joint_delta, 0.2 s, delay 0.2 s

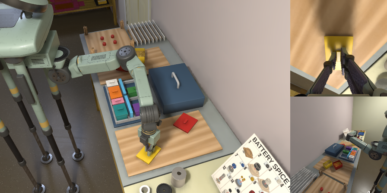R joints 1 105 96 83 74 86 -134, 655 -392 38, 0 0 -100, 78 -63 0, 11. Torso joints 611. Base. Camera 609 -1097 1082, 3 71 -70, 100 -5 -1

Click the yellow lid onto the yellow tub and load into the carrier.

R493518485499485517504489 B500500500
